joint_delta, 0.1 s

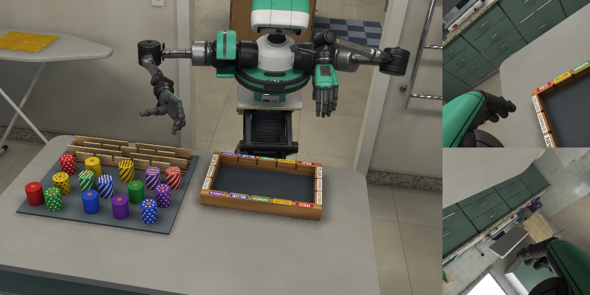R joints 79 91 -63 112 55 -12 -68, 625 -411 300, 92 -38 7, 38 88 -27, 96, tips 15 -12 123, 21 106 124, 4 106 125, -13 107 122, -28 104 102. L joints 118 47 -74 118 78 -97 68, 476 110 294, 0 0 -100, -100 0 0, 96, tips 15 12 123, 21 -106 124, 4 -106 125, -13 -107 122, -28 -104 102. Torso joints 189. Base. Camera 1906 -221 1057, -83 0 -55, -1 100 2

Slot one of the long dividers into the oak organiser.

R503528521487662354607500t500500500 L500500500500500500501500 B500500500
